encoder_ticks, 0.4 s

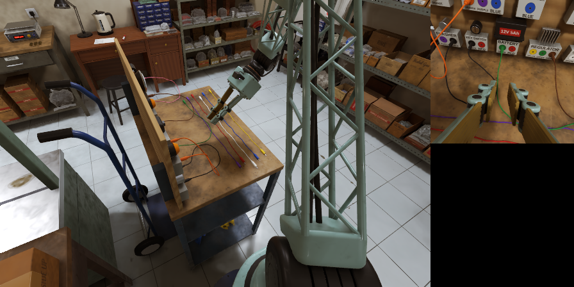R joints 31 46 102 43 68 29, 703 -154 992, 0 74 -67, 100 0 -1, 24. Torso joints 155. Camera 51 173 1585, 61 -31 -73, -46 -89 0
2400,2577,3209,2537,2820,2381,24,155

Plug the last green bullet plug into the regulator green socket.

2384,2620,3050,2504,2869,2484,24,155
